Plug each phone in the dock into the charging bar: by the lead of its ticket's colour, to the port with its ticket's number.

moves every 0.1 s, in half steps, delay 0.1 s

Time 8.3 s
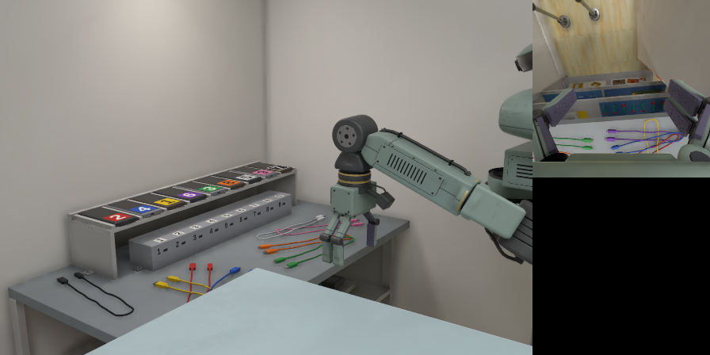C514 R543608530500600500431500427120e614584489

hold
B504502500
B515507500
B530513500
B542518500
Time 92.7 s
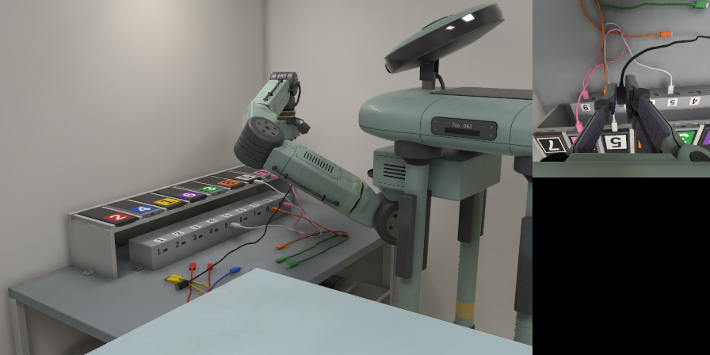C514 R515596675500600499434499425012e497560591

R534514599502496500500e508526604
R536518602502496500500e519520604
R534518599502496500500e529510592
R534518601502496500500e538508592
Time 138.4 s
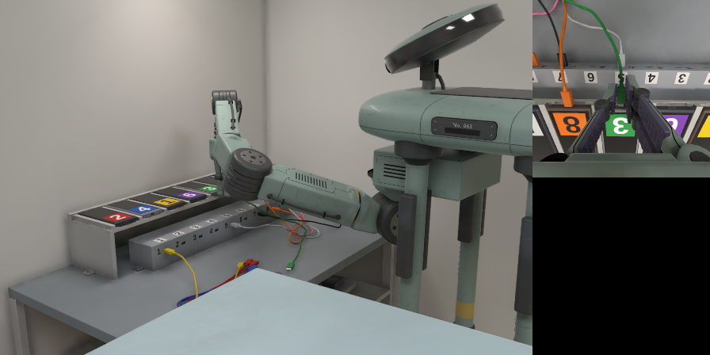C514 R472606657500600500439500420012e489576573

R490500508
R488500510
R488500510502500502500
R490500508
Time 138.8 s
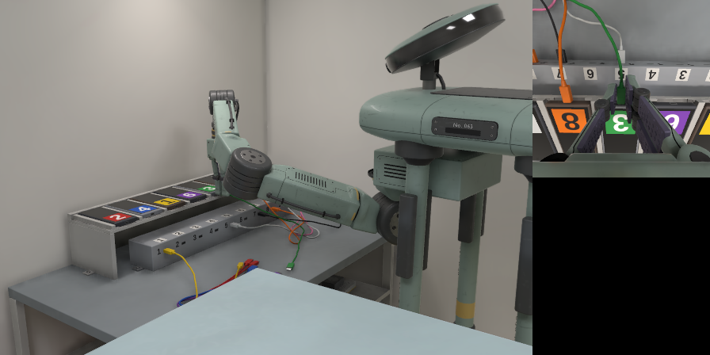C514 R470606658500600500439500420012e489576576

hold
R498500502
R505500495
R505500495
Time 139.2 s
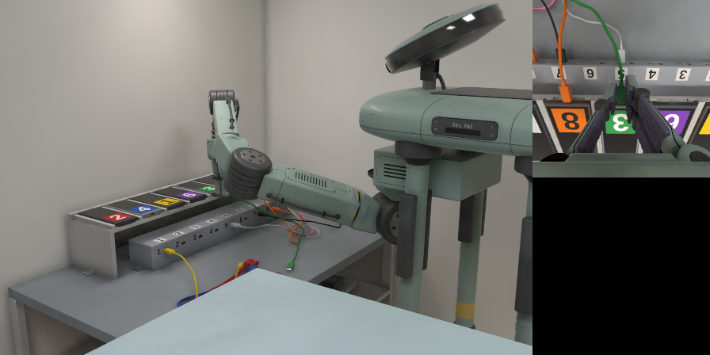C514 R470606658499600500440500420012e489576575

hold
hold
R502500498500500500510
Re502492498
hold
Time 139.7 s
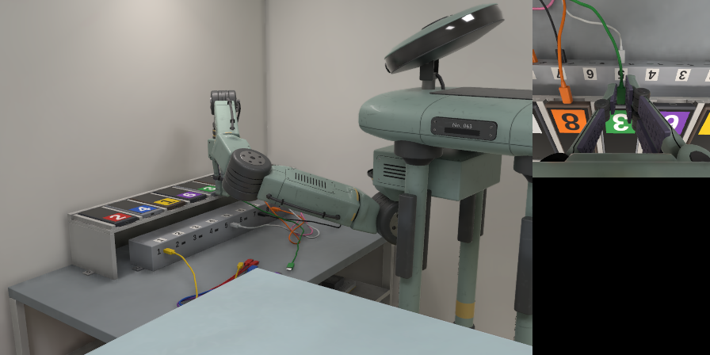C514 R471606657499600501440500420013e489576574

hold
hold
hold
Re505486497
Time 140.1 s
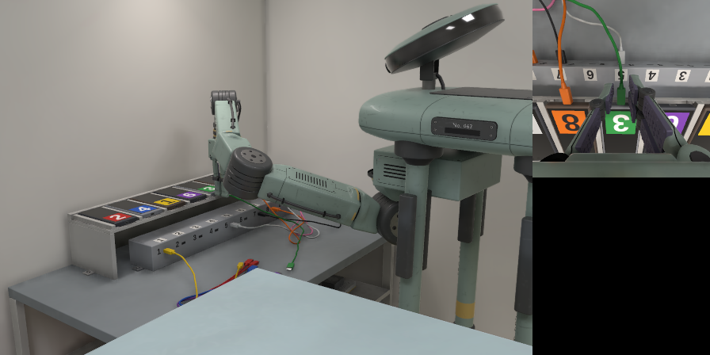C514 R471606657499600501440500420022e490575574

Re516458491
Re525440489
R500498500e528438492
Re531436496
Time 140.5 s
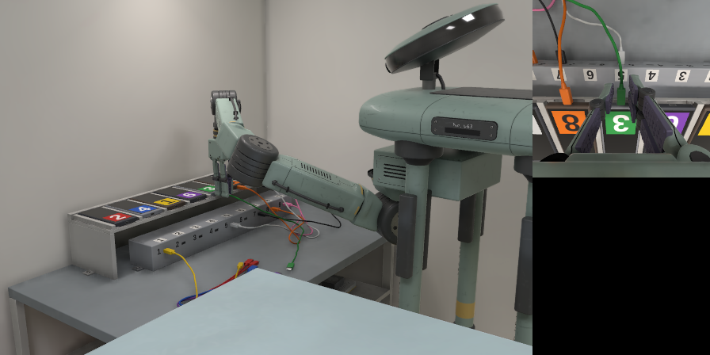C514 R471606657499600501440500420022e493568572

Re533440499
Re530450502
hold
hold
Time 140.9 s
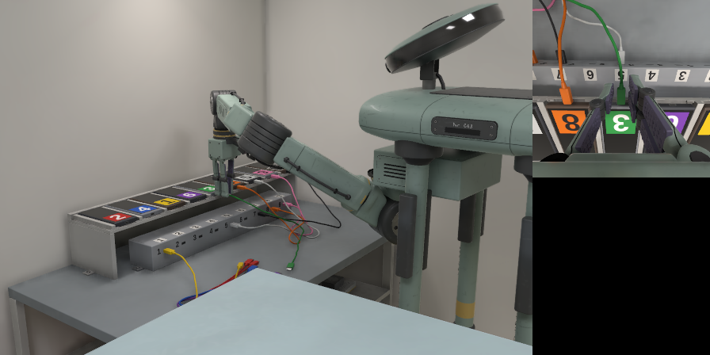C514 R471606657499600501440500420022e500555572

hold
R511480488500506500500e496508489
R520462474500514500500e489520475
R520470453500522500500e483538457
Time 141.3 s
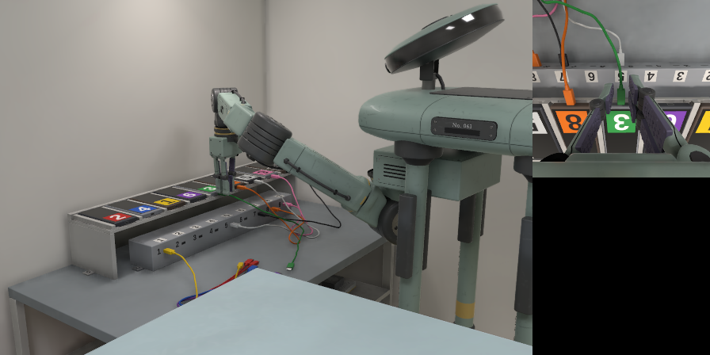C514 R472603656499600501437500422022e500555571

R517490438498530498500e481552445
R513510431498534498500e489548438
R512524433498534500500e499536436
R512532435498534500500e506532436
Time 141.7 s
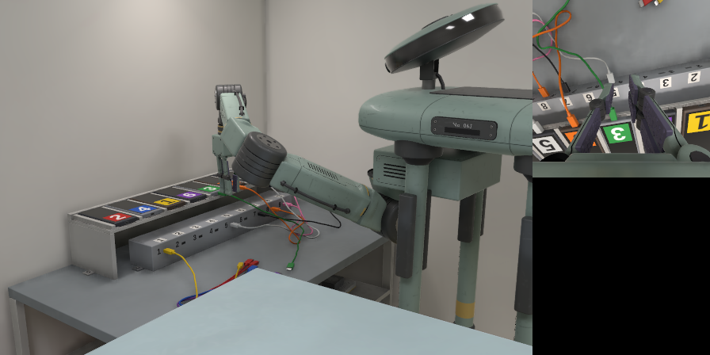C514 R476603640499600501419500441022e497566555

R511536437500534498500e514524435
R509540439500534498500e515524438
R511540439498534500500e513534441
R511540439498536500500e514536444
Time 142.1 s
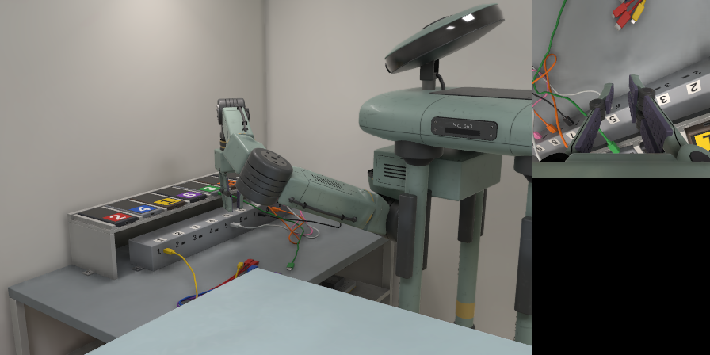C514 R478610628500600501408500461022e499571544

R511540441498534500500
R511540439498534500500e525530442
R511540437498534500500e537510440
R511540441498534500500e536514444
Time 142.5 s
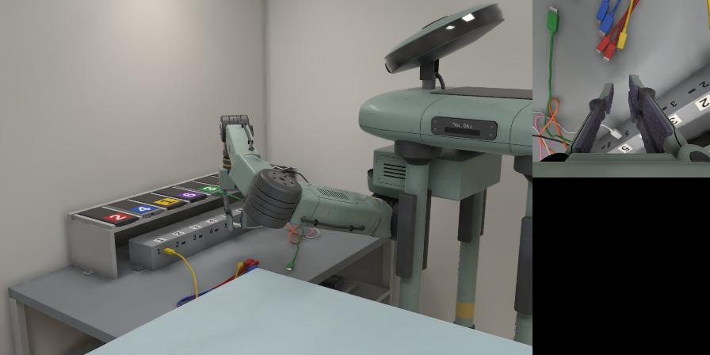C514 R481620613500600500401500490022e506579528

R510542445500532500500e531530449
R507544457500526498500e529520459
R504540470498518498500e526496473
R503526484498510500500e517490485
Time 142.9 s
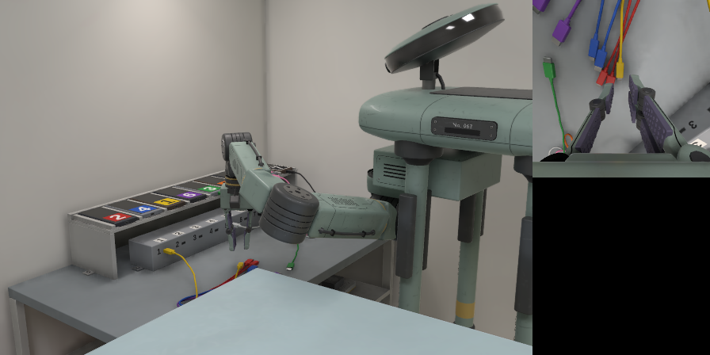C514 R483628604500600500400500509022e511583520

Re505498495
hold
hold
R496512481500500500497
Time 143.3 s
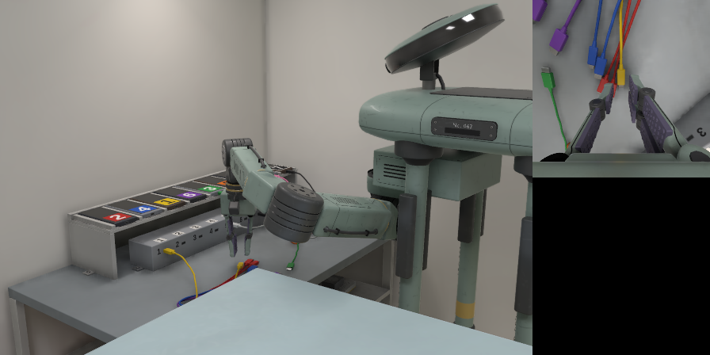C514 R483630603500600500401500512022e513582518

R493526464
R496532472
R498530491
R500520500
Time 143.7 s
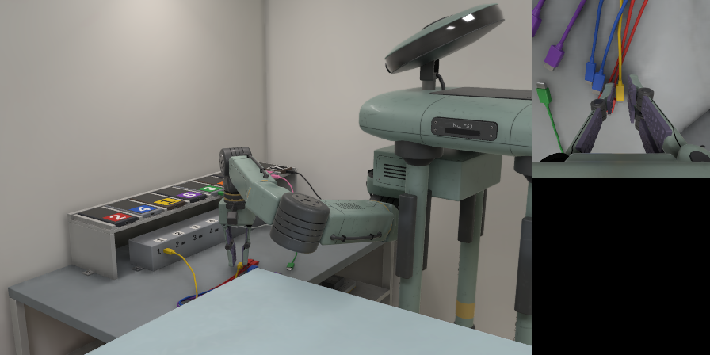C514 R482636598500600500401500512019e516586515

hold
R500500500
R500500500500498500481
hold
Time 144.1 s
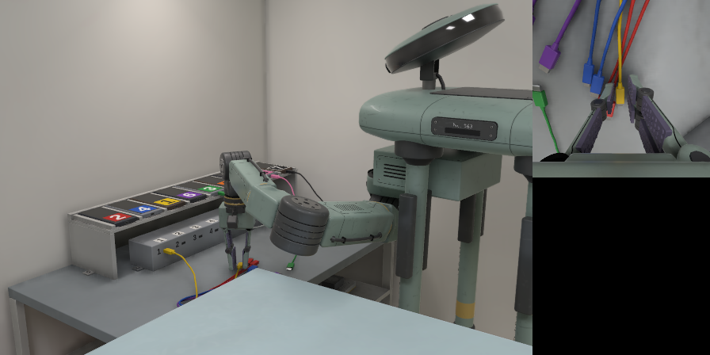C514 R482637598500600500401500511018e515587514

hold
hold
hold
hold
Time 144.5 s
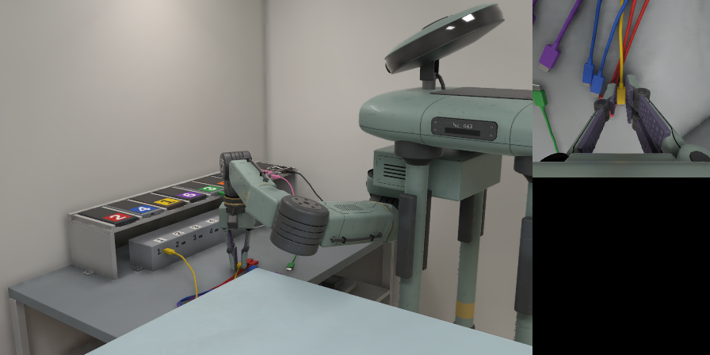C514 R482638598500600500401500511012e515587514

hold
hold
Re506478501
Re512458503
R500500500e516452503
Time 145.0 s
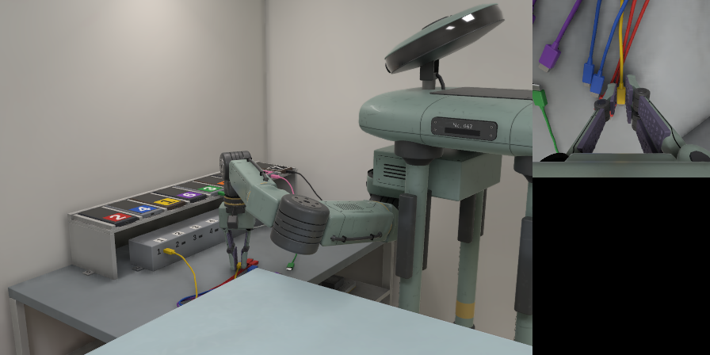C514 R482638598500600500401500511012e516585514

Re514460503
hold
hold
hold
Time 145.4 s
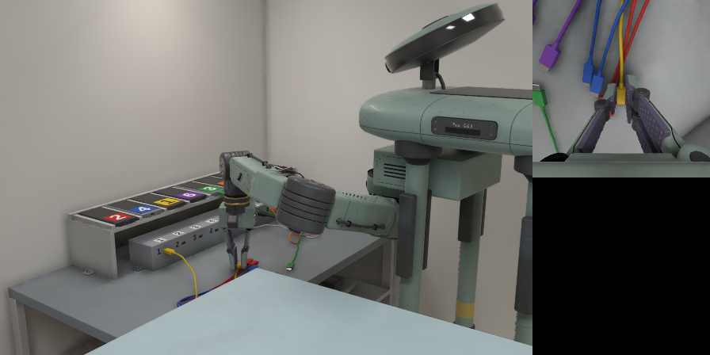C514 R482637598500600500401500511012e518577515

hold
R500472500
R502444502500494500500e509470506
R508432510500482500500e506466509
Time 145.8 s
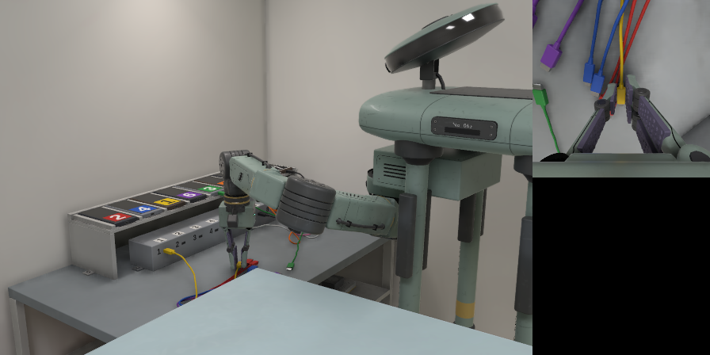C514 R482635598500600500401500511012e519577515

R516436520502472500500e493488513
R527448536502466500500e488484520
R532462552502464498500e475486531
R514468560500464498500e460492543
